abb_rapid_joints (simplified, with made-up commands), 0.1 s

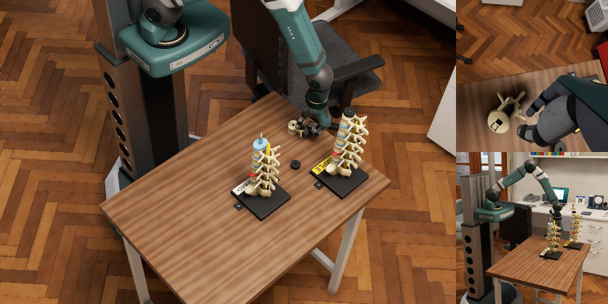R joints -23 46 104 26 -12, 475 186 812, -45 -33 -83, 68 47 -56, 9, tips 15 30 124, 15 64 126, 7 44 74. Torso joints 649. Base. Camera 1212 -778 2183, -47 42 -78, 66 75 0
MoveAbsJ [-23.2,46.5,104.1,26.3,-11.9], v10, fine, tool0;
g_MoveTo 8.9;
Set_thumb [15.4,29.7,124.1];
Set_index [15.1,63.6,125.7];
Set_middle [6.6,43.6,74.2];
Set_torso [649.1];
Set_base [0.0,0.0,0.0];

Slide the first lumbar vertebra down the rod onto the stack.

MoveAbsJ [-22.1,40.0,114.5,13.8,4.0], v500, fine, tool0;
g_MoveTo 8.3;
Set_thumb [15.1,29.5,124.3];
Set_index [14.9,63.4,125.7];
Set_middle [6.6,43.7,74.4];
